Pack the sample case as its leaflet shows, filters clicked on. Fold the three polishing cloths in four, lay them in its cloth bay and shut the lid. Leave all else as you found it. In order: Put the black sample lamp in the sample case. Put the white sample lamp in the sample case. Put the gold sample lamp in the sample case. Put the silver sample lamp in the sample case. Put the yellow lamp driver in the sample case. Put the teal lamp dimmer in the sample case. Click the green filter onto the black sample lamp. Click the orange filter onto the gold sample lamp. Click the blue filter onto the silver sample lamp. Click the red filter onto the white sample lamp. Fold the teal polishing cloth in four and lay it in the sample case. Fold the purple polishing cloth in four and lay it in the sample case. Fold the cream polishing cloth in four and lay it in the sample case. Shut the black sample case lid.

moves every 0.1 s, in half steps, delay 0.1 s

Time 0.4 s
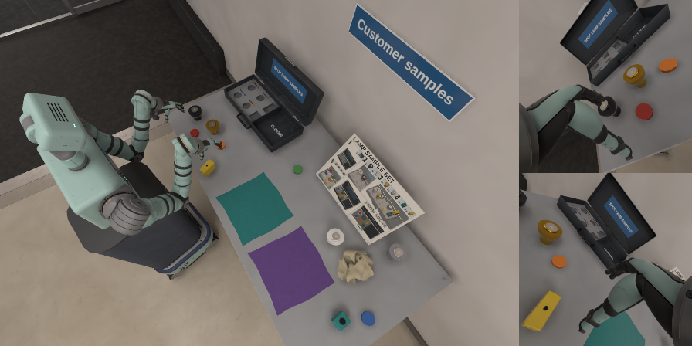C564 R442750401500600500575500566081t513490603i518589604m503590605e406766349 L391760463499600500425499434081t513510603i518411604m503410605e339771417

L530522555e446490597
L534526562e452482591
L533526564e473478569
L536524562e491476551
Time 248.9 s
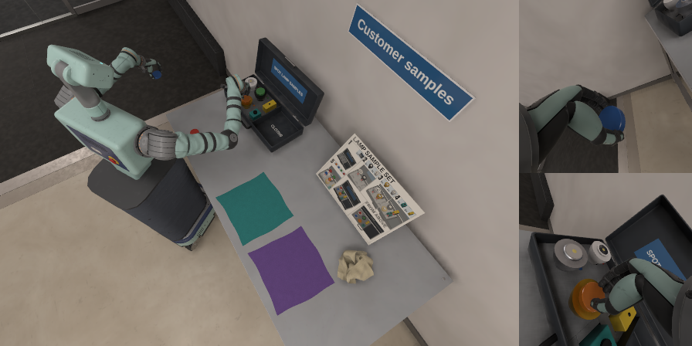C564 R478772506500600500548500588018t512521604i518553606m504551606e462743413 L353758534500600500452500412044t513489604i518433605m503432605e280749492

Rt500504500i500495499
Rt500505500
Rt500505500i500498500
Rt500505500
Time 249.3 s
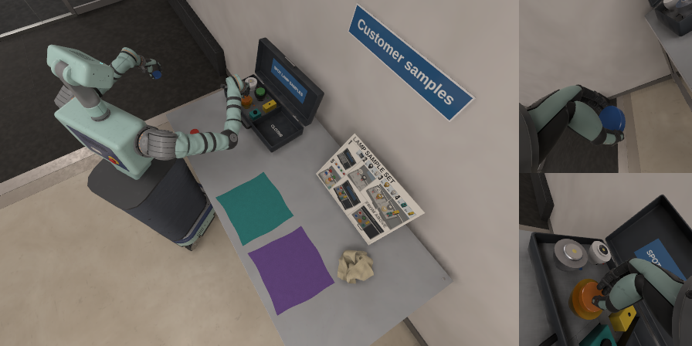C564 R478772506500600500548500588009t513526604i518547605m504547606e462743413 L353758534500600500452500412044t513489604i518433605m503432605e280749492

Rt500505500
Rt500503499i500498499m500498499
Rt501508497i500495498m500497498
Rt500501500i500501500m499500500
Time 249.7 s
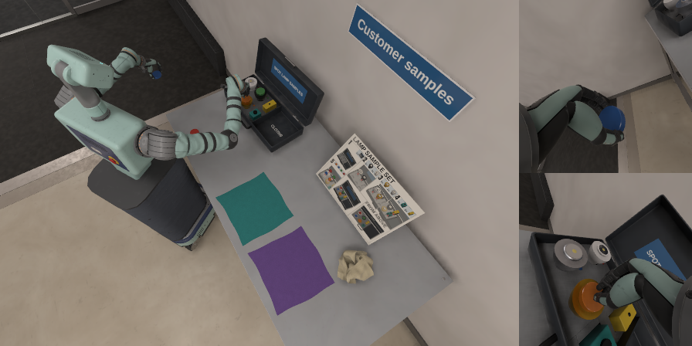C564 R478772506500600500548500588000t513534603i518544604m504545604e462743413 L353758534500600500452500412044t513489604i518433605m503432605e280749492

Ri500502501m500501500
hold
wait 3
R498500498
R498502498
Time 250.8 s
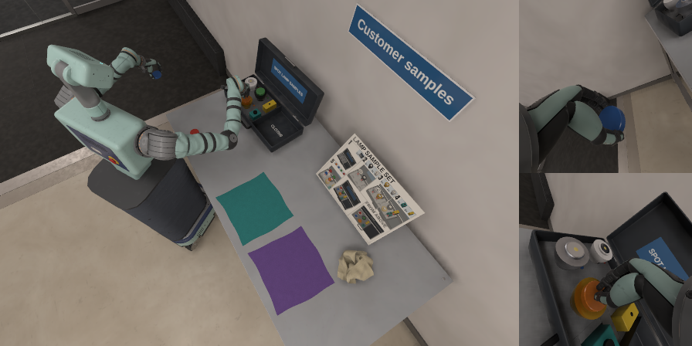C564 R477774506500600500548500588002t513532604i518547606m504547605e461744412 L353758534500600500452500412044t513489604i518433605m503432605e280749492

R500506498
R500504496
R498502496
hold
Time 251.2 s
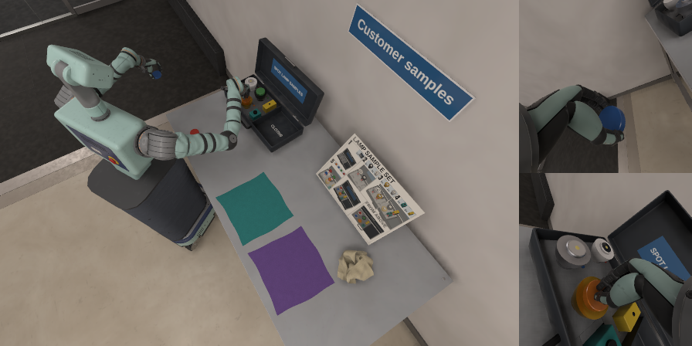C564 R477775506500600500548500588002t513532604i518547606m504547605e461745412 L353758534500600500452500412044t513489604i518433605m503432605e280749492

hold
R500498498
hold
hold
hold
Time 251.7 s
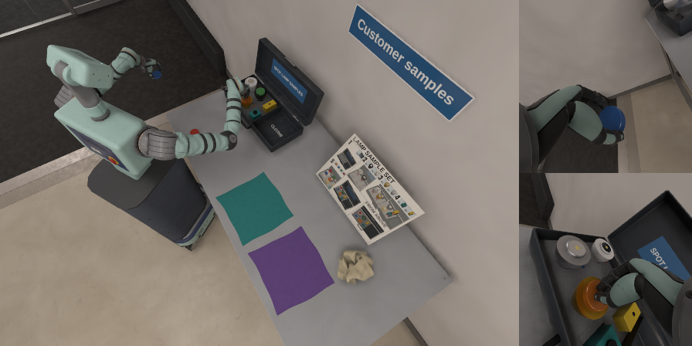C564 R477775506500600500548500588002t513532604i518546606m504547605e461745412 L353758534500600500452500412044t513489604i518433605m503432605e280749492

hold
Ri500500499
R500500496
R500506498
R500512498i500501500
R500516498
R500522498t500504499i500499500m500499500
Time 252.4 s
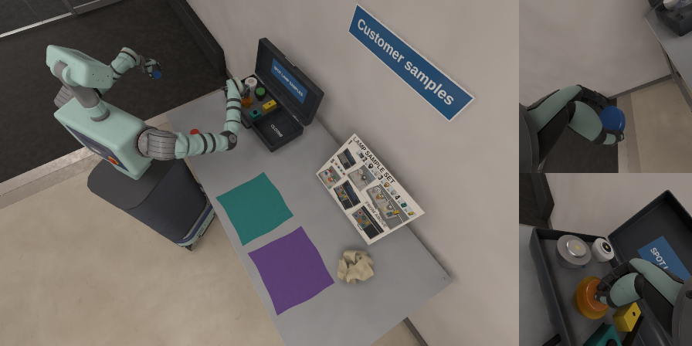C564 R477775506501600500548500588002t513532604i518546605m504547605e461745412 L353758534500600500452500412044t513489604i518433605m503432605e280749492

R500526498t501510496i500495498m500497499
R502530498t502515494i499491497m500495498
R502532498
Rt502511496m500498499
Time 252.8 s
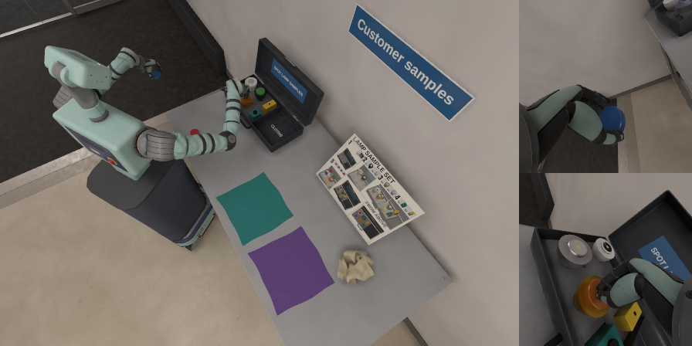C564 R477776505500600501548499588000t512537602i517543603m504543603e461745412 L353758534500600500452501412044t513489604i518433605m503432605e280749492

R504532498i500496498
R504534498 Lt500483497
hold
R504534498
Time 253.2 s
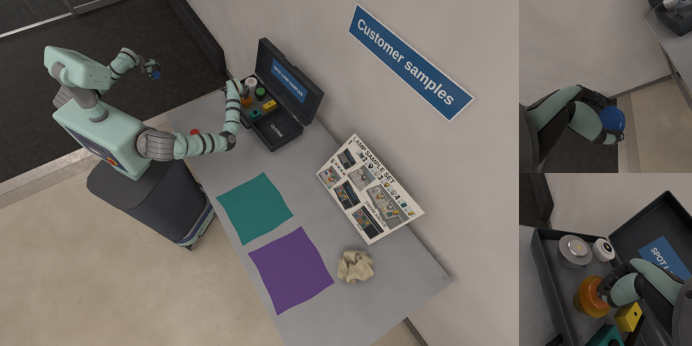C564 R477776506501600501548499588000t512538602i517543603m504543603e461745412 L352758534501600501452501412044t513489604i518433605m503432605e280749492

hold
hold
R504536498
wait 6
R504528500
R504522500
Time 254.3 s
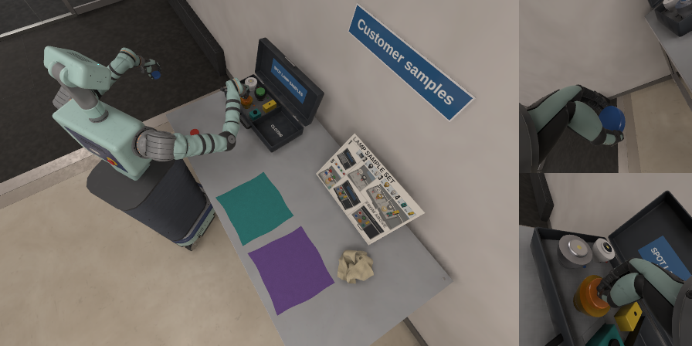C564 R477776505501600501548499588000t512538602i517543603m504543603e461745412 L352758534501600501452501412044t513489604i518433605m503432605e280749492

R504514498
R504504498
R504496498
R502490498
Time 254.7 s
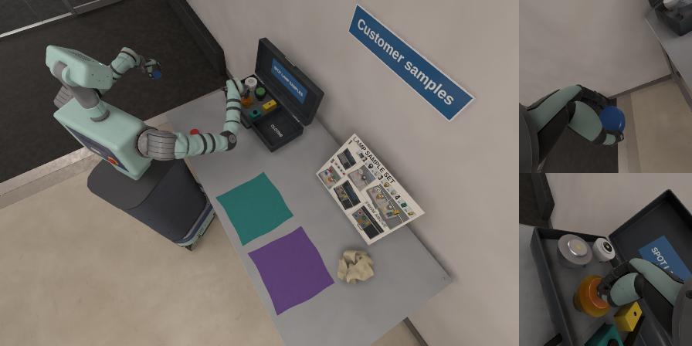C564 R477776506500600500548500588000t512538602i518544603m504544603e461745412 L353758535500600500452500412044t513489604i518433605m503432605e280749492

R498482496
R498478496t501494502i500504501m500503501
R498482498t501500500i499500500m500501501
Rt502507498i499496499m500498500
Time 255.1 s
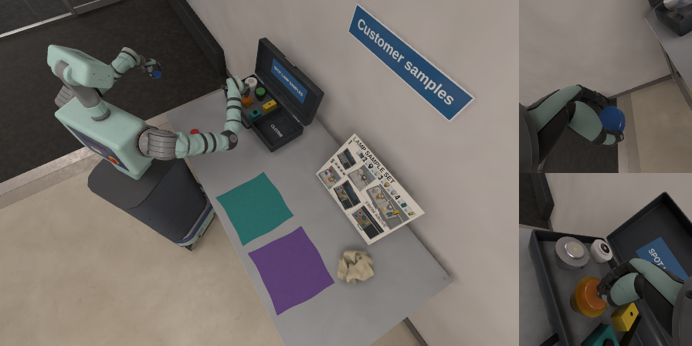C564 R478773506500600500548500588000t512536603i518546604m504545604e461744412 L353758534500600500452500412044t513489604i518433605m503432605e280749492

Rt502511495i500493497m500496498
R500498498i500493497m500497498
R502496500t500493502i501501501m500503501 L500496498t502482497
R504496502t500491503i500504502m500505502
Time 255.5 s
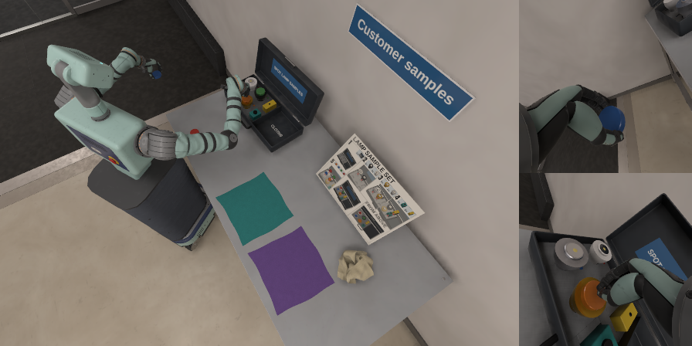C564 R478772506500600500548500588000t512538602i518546604m504544604e462744413 L353758534500600500452500412044t513489604i518433605m503432605e280749492

R502498502t500486502i500509501m500510501
R500498500t500484501i500513500m500514500 L498498498
Rt500482500i500516500m500517500
Rt500481500i500518500m500518500
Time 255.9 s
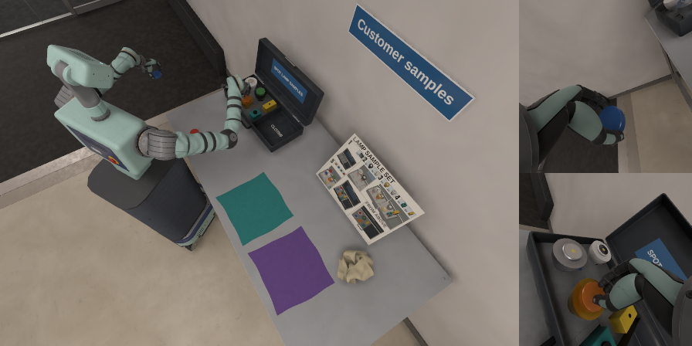C564 R478772507500600500548500588025t512521604i518558605m504558605e461743413 L353758534500600500452500412044t513489604i518433605m503432605e280749492

Rt500481500i500518500m500518500
Rt500484500i500515500m500515500
Rt500490500
hold
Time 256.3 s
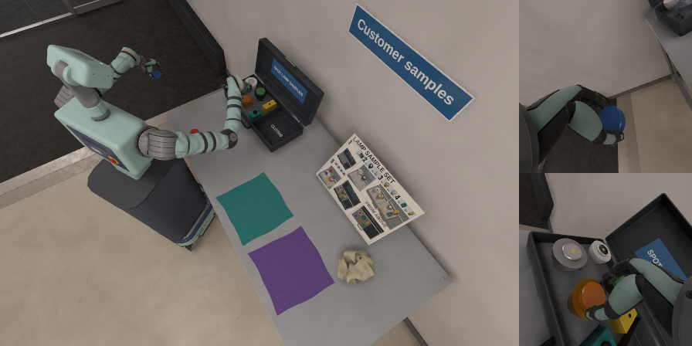C564 R478772507500600500548500588064t512501605i518578606m503577605e461743413 L353758534500600500452500412044t513489604i518433605m503432605e280749492

hold
hold
hold
R500504498
R498510498
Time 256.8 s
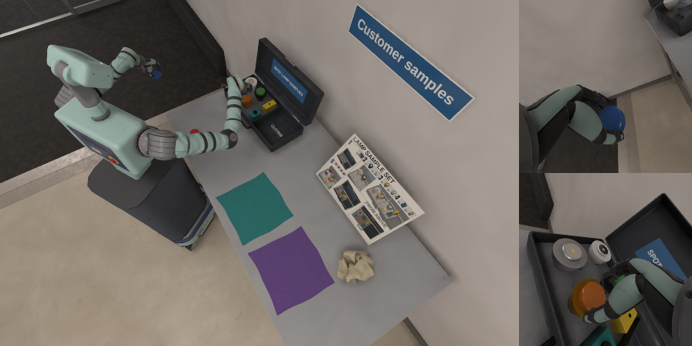C564 R478773507500600500548500588067t512500605i518579605m503579605e461743413 L353758534500600500452500412044t513489604i518433605m503432605e280749492

R498516498
R498520498
R498516498502498502500
R498508498
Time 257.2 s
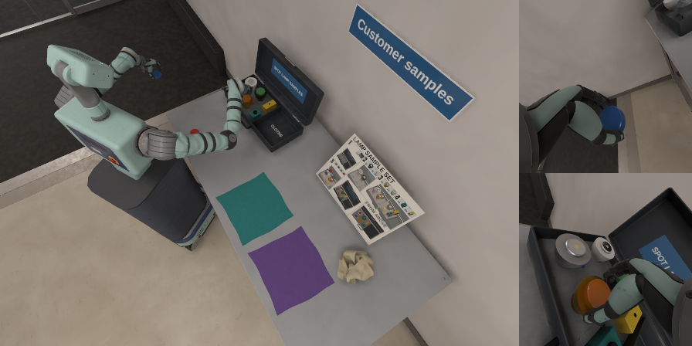C564 R478777507500600500547500588067t512500605i518579605m503579605e461745413 L353758534500600500452500412044t513489604i518433605m503432605e280749492

R500502498500500500500
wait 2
Rt500503500i500498500m500497500
Rt500505500i500496500m500495500
Ri500496500m500495500
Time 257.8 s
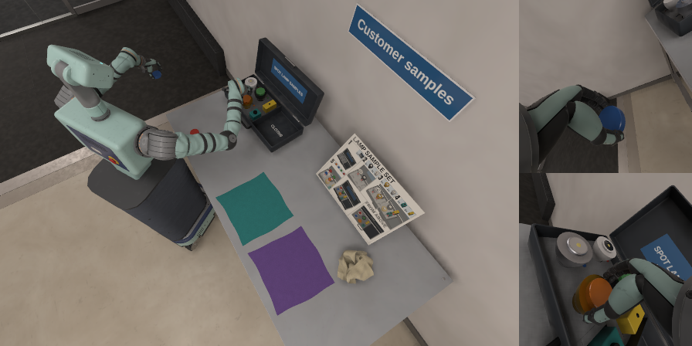C564 R478778507500600500547500588064t512501605i518578605m503578605e460745413 L353758534500600500452500412044t513489604i518433605m503432605e280749492

Rt500505500i500496500m500495500
Rt500505500i500496500m500495500
Ri500495500m500495500
Rt500504500i500495500m500495500
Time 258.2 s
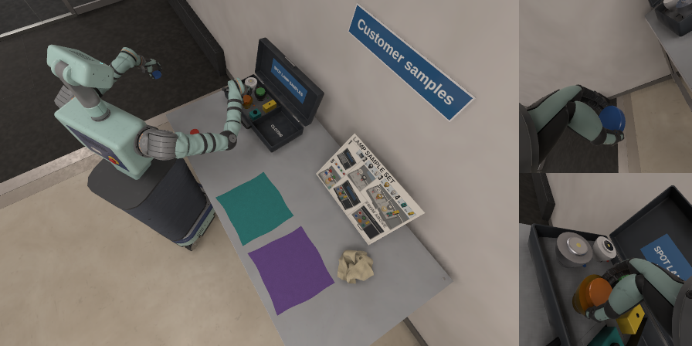C564 R478778507500600500547500588053t513507605i518572605m504571605e460745413 L353758534500600500452500412044t513489604i518433605m503432605e280749492

Rt500504500i500495500m500495500
Rt500499500i500495500m499500500
Ri500498500m500501500
Rt500507500i500497500m500498500
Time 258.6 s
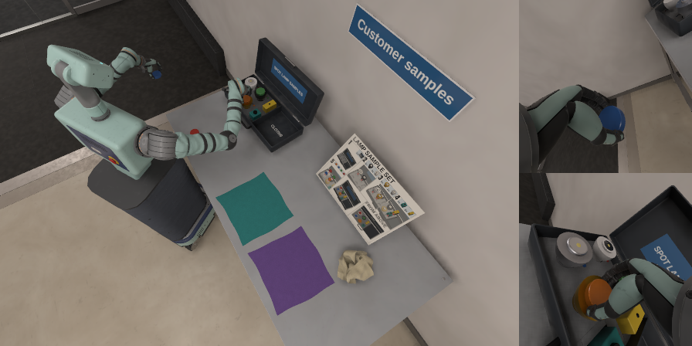C564 R478778507500600500547500588049t513507605i518568606m503569605e460745413 L353758534500600500452500412044t513489604i518433605m503432605e280749492

Rt501515499i500494499m500495499
Rt501519498i499490499m500494499
hold
Rt501517498i499489499m501492499
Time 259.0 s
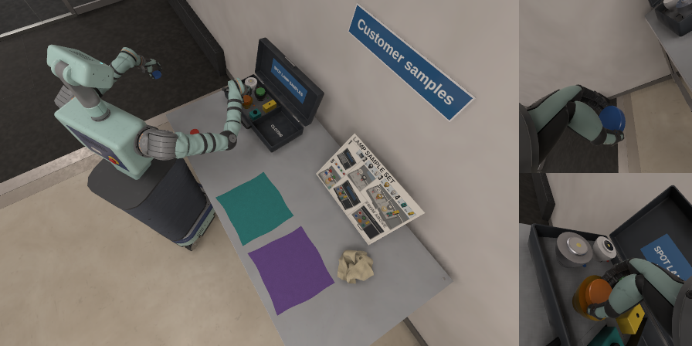C564 R478778507500600500547500588045t513510605i518567606m503568605e460745413 L353758534500600500452500412044t513489604i518433605m503432605e280749492

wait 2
R498494498
R498492498
R500490498 Lt500483497
hold
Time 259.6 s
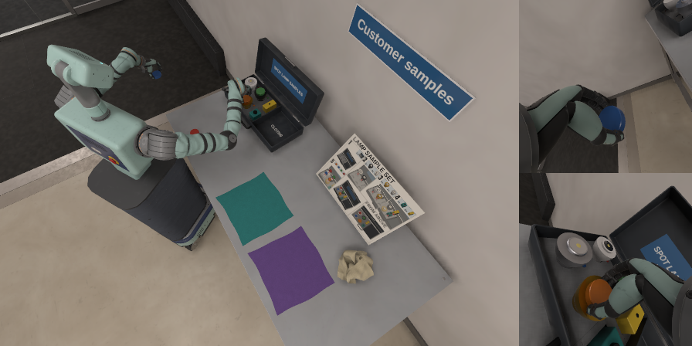C564 R478777507500600500547500588045t513510605i518566606m504568605e461745413 L353758534500600500452500412044t513489604i518433605m503432605e280749492

R498494498
hold
hold
hold
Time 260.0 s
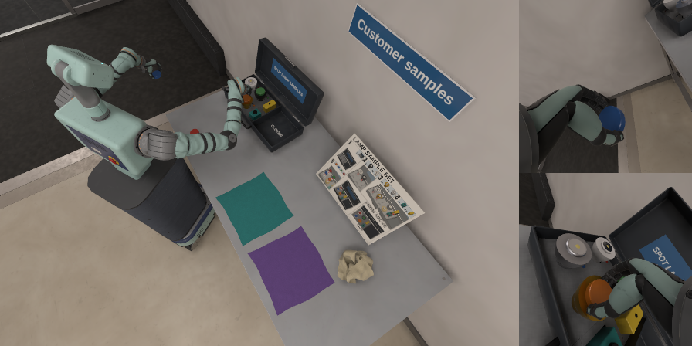C564 R478777507500600500547500588045t513510605i518566606m504568605e461745413 L353758534500600500452500412044t513489604i518433605m503432605e280749492

R498500496
R498502496
R498502496
hold
R498500498
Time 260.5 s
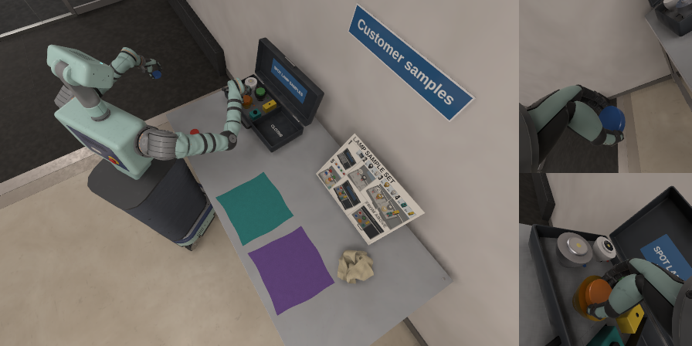C564 R478778506500600500547500588045t513510605i518566606m504568605e460745412 L353758534500600500452500412044t513489604i518433605m503432605e280749492

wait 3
Rt500509499i500495499m500497499
Rt500499500i500499500m500499500
Ri500501500m500501500
Rt500499500i500502500m500502500
Rt500499500i500502500m500502500
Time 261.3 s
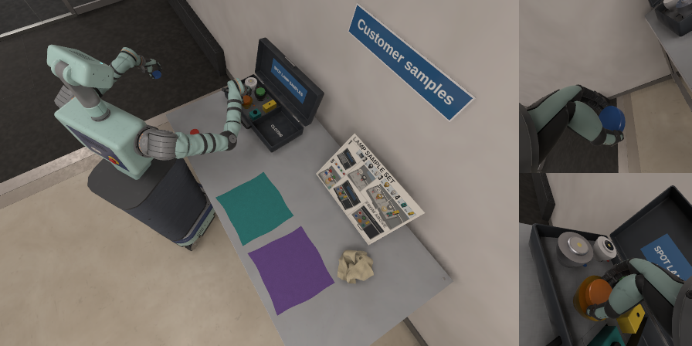C564 R478778506500600500547500588048t513508605i518568606m503569605e460745412 L353758534500600500452500412044t513489604i518433605m503432605e280749492

Rt500497500i500503500m500503500
Rt500492500i500509500m500508500 Lt502483498m500505500
Ri500509500m500508500
hold
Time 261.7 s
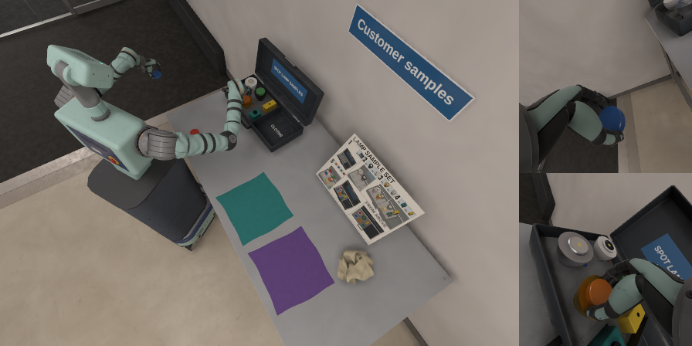C564 R478778506500600500547500588059t513503605i518574606m503575605e460745412 L353758534500600500452500412045t513489604i518433605m503431606e280749492

hold
hold
hold
R500482498
R498466496
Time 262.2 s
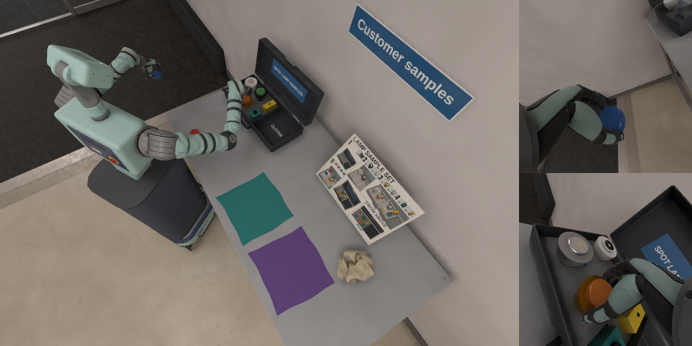C564 R478778506500600500547500588066t513500605i518578606m503578605e461745412 L353758534500600500452500412044t513489604i518433605m503431606e280749492

R496450483
R493442467
R490448447
R485462428
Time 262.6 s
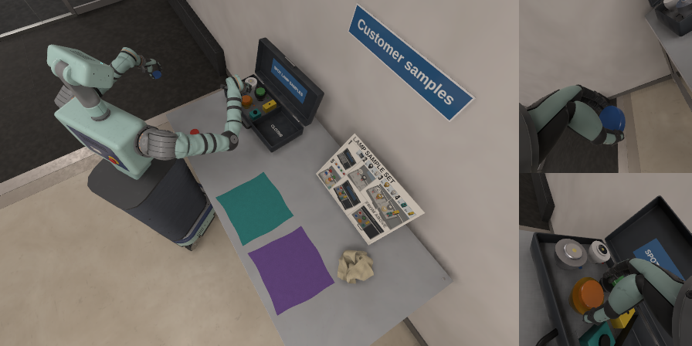C564 R477767502500600500547500588066t513500605i518578606m503578605e464744407 L353758534500600500452500412044t513489604i518433605m503431606e280749492

R480472419
R474478419500502500500
R470482418
R470486420
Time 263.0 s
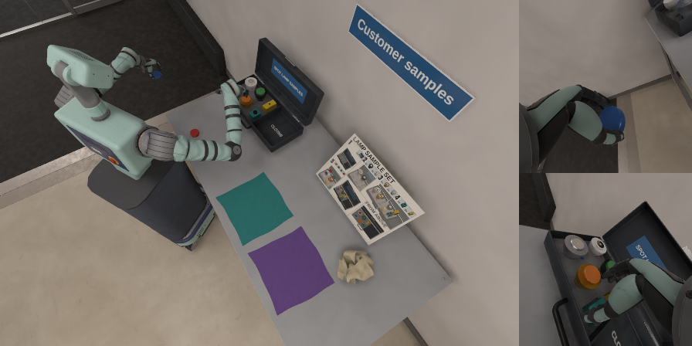C564 R472762485501600501548499588066t513500605i518578606m503578605e467747393 L353758534500600500452500412044t513489604i518433605m503431606e280749492

R471490429498502502500
R474494439
R481496456
R487498472498500500500
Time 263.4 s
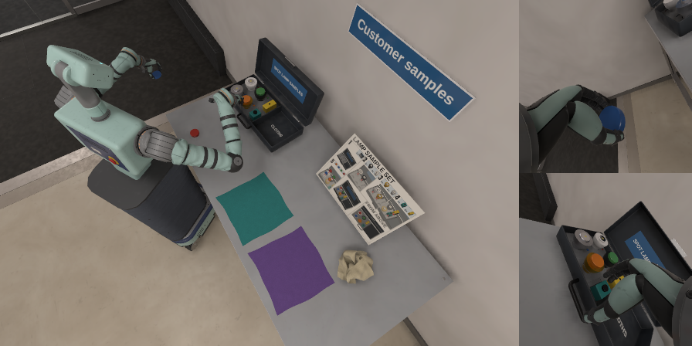C564 R467760470500600501549499587066t513500605i518578606m503578605e468747382 L353758534500600500452500412044t513489604i518433605m503431606e280749492

R494498485
hold
hold
B500500499
B500499493
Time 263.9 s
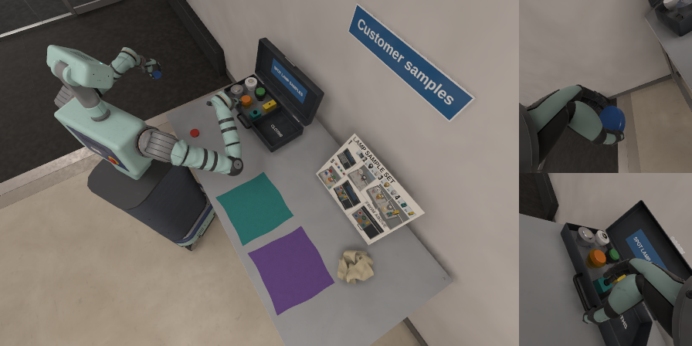C564 R466761468500600500549500587066t513500605i518578606m503578605e469747381 L353758534500600500452500412044t513489604i518433605m503431606e280749492

Lt500483497m500506499 B499497480
B499494466
B498492453
B497491443
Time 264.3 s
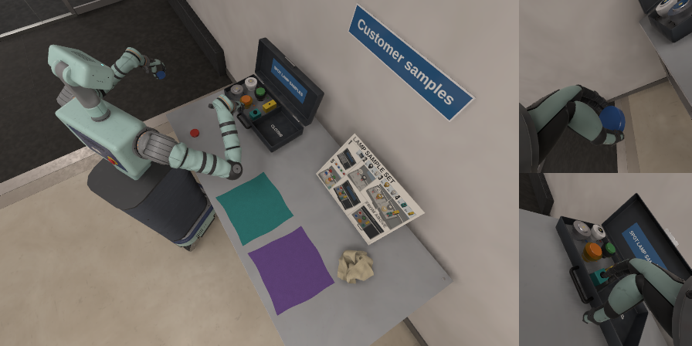C564 R472760458501600500555500583066t513500605i518578606m503578605e468747368 L364758533500600500445500416044t513489604i518433605m503431606e291749497

B497489435
B497488429
B497488427
B497489429
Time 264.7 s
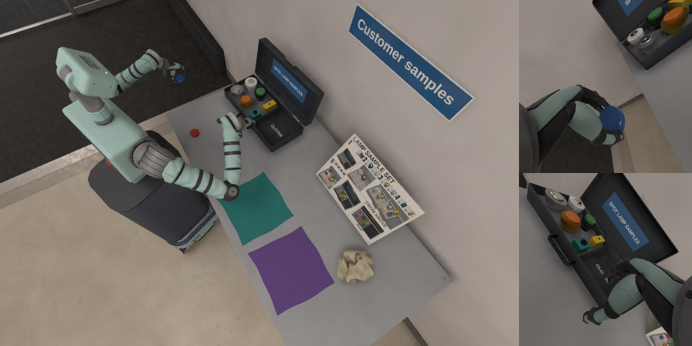C564 R485761428500600500571500570066t513500605i518578606m503578605e462747340 L395758523500600500430500429044t513489604i518433605m503431606e316749504

B497489433
B497490440
B498492450
B498494462
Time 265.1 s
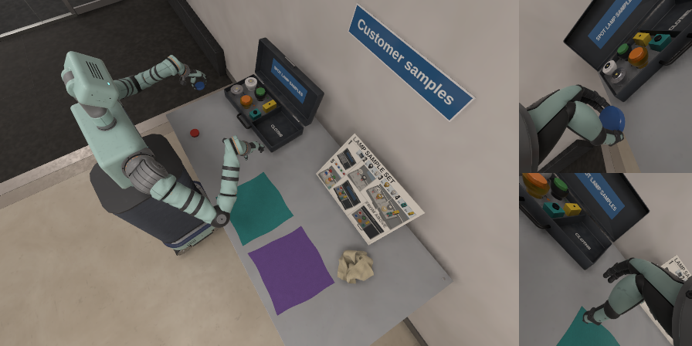C564 R491761398500600500583500555066t513500605i518578606m503578605e453747317 L422758508500600500417500444044t513489604i518433605m503431606e339749505

B499496475
B500498489
hold
hold
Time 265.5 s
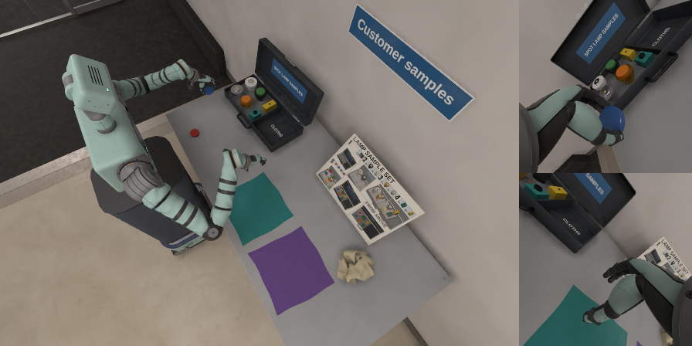C564 R492761388500600500587500550066t513500605i518578606m503578605e450747312 L430758502500600500414500450044t513489604i518433605m503431606e345749504

hold
hold
hold
hold
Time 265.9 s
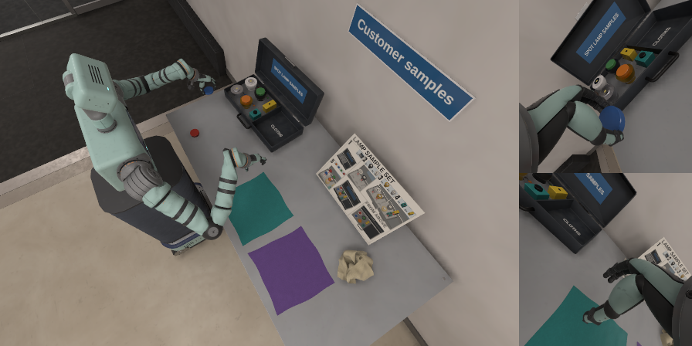C564 R492760388500600500587500550066t513500605i518578606m503578605e450747312 L429758503500600500414500449044t513489604i518433605m503431606e345749504

hold
hold
L511498507500502500500
L525498515
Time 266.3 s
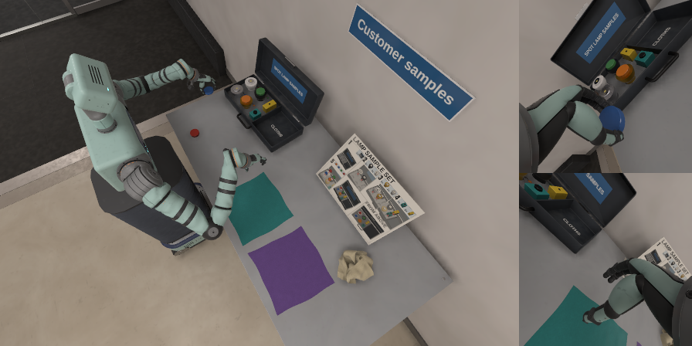C564 R492760388500600500587500550066t513500605i518578606m503578605e450747312 L431758503500600500413500450044t513489604i518433605m503431606e346748505

L542500525502504502500
L557504534502506502500
L564510541502508502500
L568514543502508500500
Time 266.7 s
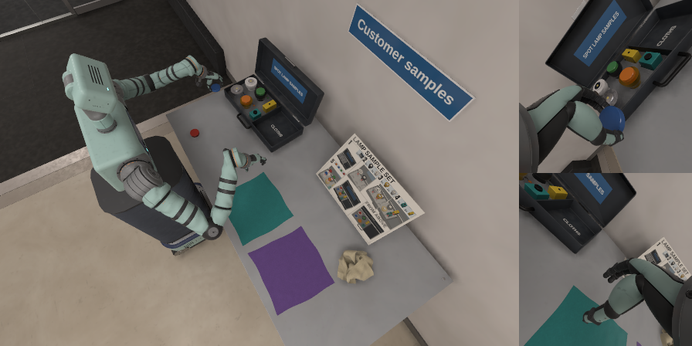C564 R492761388500600500587500550066t513500605i518578606m503578605e450747312 L442760511498600501411498454044t513489604i518433605m503431606e355746504

L568518543502508500500
L566520543502508500500
L564524543502506500500
L560528541
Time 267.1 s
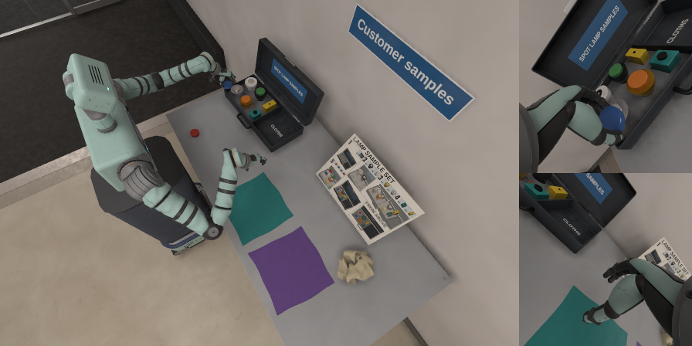C564 R492760388500600500587500550066t513500605i518578606m503578605e450747312 L457765520496600501409497459044t513489604i518433605m503431606e367741503

L545536531
L526540519
L511534509502500498500
L502524504
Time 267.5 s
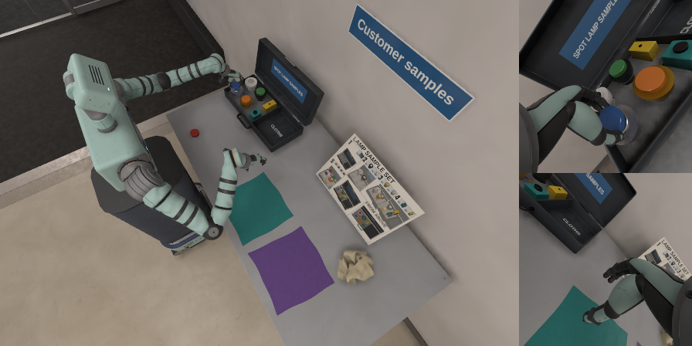C564 R492761388500600500587500550066t513500605i518578606m503578605e450747312 L465773525496600502409497459044t513489604i518433605m503431606e373740500

L498512500
hold
hold
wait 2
L498498498
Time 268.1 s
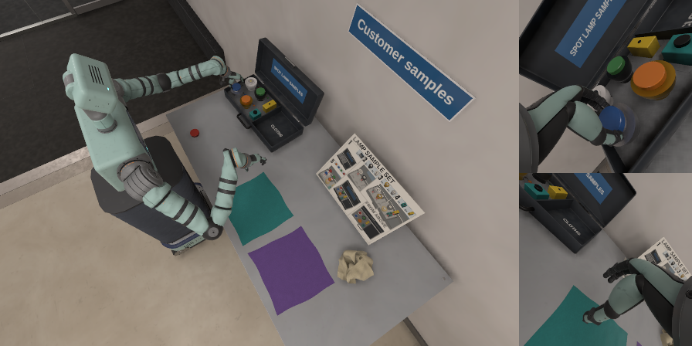C564 R492761388500600500587500550066t513500605i518578606m503578605e450747312 L465775525497600502409498459044t513489604i518433605m503431606e373741499

hold
L498500498
L498502498t502483497i499511498
L498502500
L498502500
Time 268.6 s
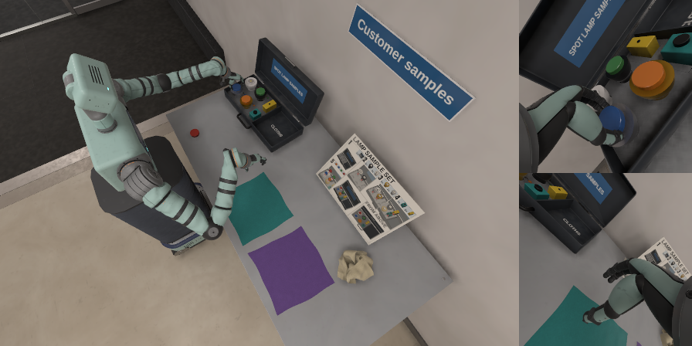C564 R492761388500600500587500550066t513500605i518578606m503578605e450747312 L465776525497600502409498459044t513489604i517433605m503431606e373741499

L498502498
L498502498
L498502500
L496502500
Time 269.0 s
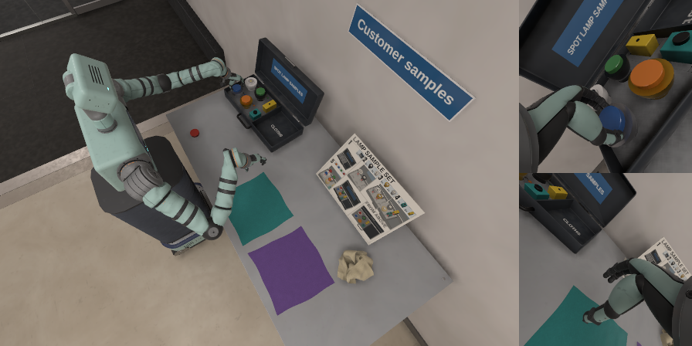C564 R492761388500600500587500550066t513500605i518578606m503578605e450747312 L465778525497600502409498459044t514489604i517433605m503431606e373741499

L496502500
L498502500
hold
hold
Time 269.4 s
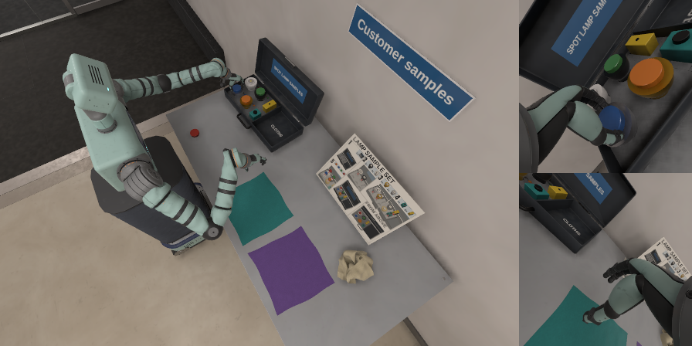C564 R492761388500600500587500550066t513500605i518578606m503578605e450747312 L465778525497600502409498459044t513489604i517433605m503432606e373742499

hold
Lt500491499i500506499m501503499
Lt500499500i500500501m500500501
Lt500501500i500499500m500499500
Lt500501500i500498500m500498500
L496500500t500502500i500498500m500498500
Lt500503500i500497500m500497500
Lt500507500i500494500m500492500
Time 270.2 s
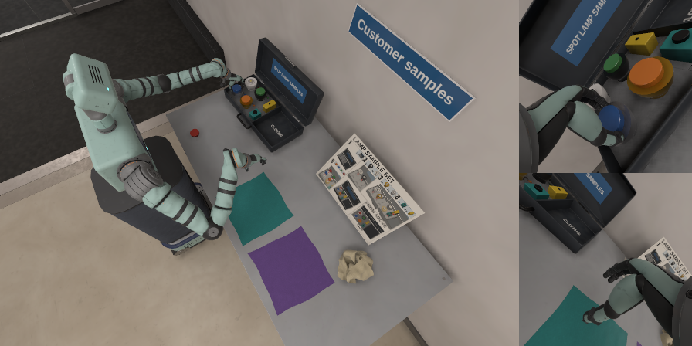C564 R492761388500600500587500550066t513500605i518578606m503578605e450747312 L465778525497600502409498459050t513492604i518429605m503429606e373742499

Lt500505500m500492500
Lm501493499
hold
Lm501499499
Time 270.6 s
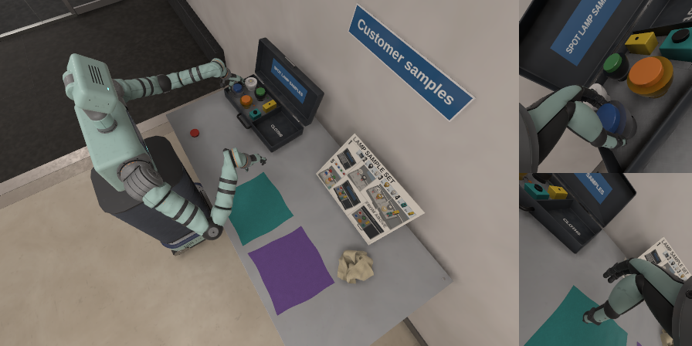C564 R492761388500600500587500550066t513500605i518578606m503578605e450747312 L465779525497600502409498459061t513497604i518424605m503421605e373742499

Lt499500500m500502500
Lm500503500
hold
hold
L498488500m500502500
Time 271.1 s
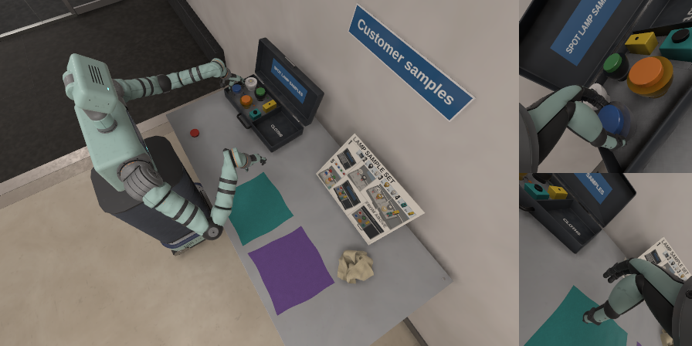C564 R492761388500600500587500550066t513500605i518578606m503578605e450747312 L465779525497600502409498459061t512497604i518424605m504423605e373742499

L498480500m500502501
L498474498498500496500
L496472500497500494500
L492474503496500496500
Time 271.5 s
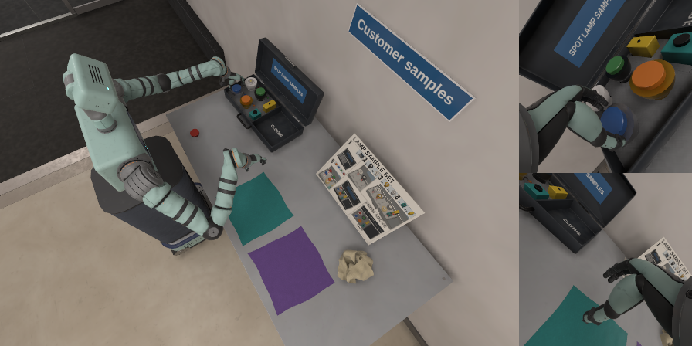C564 R492761388500600500587500550066t513500605i518578606m503578605e450747312 L465775525499600501409499459060t512497604i518424605m504424606e372741500

L491478505
L494486503
hold
hold
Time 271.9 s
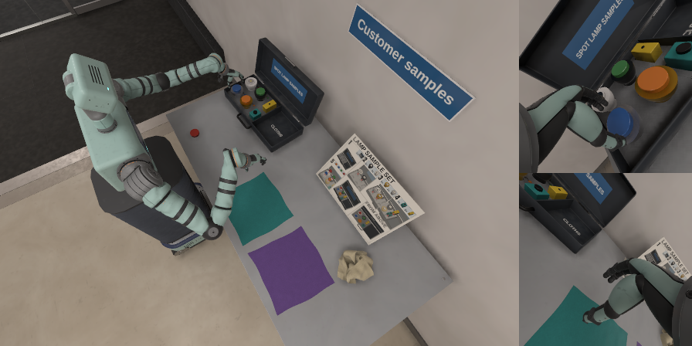C564 R492760388500600500587500550066t513500605i518578606m503578605e450747312 L464772526500600500409500459060t512497604i518424605m504425606e372740501

Lt500496500i500503500m500503499
Lt500491500i500509500m500508499
Lt500487500i500512500m500512500
Lt500488500i500512500m500512500
Lt500489500i500512500m500512500
